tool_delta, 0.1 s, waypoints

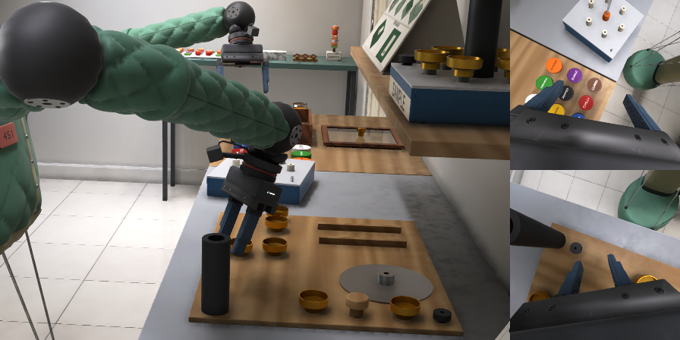R -27 467 1199, -34 92 -19, -50 0 87, 46. L -19 347 2046, 9 88 -47, -98 0 -19, 110. Base. Camera 547, 1 27 96, 100 -3 0

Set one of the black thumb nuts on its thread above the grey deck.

R510477513508504483500 L501500500500499500500 B500500500
